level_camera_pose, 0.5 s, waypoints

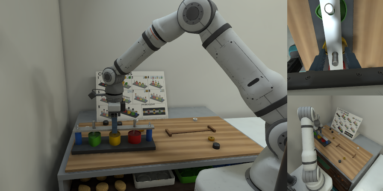R -112 370 754, 0 100 0, -15 0 99, 44. Base. Camera 469, 1 29 96, 100 -3 0
R472592438500600500485500599044 B500500500

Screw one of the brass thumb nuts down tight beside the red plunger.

R476575444500600499485501599044
